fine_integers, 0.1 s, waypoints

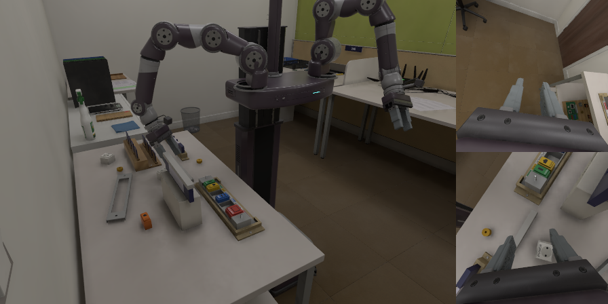R -9 -510 100, 37 33 -87, 67 -74 0, 68. L 434 229 230, 64 -31 -71, -20 -95 24, 35. Base. Camera 970 -769 606, -79 41 -45, 47 88 -2
-937,-50990,10004,-26862,-10341,-7034,6780,43385,22931,22978,26492,-1412,10129,3517,0,0,0

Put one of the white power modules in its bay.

-1460,-53005,9774,-28116,-7934,-7366,6780,43467,22920,22946,26500,-1408,10127,3517,2,5,1
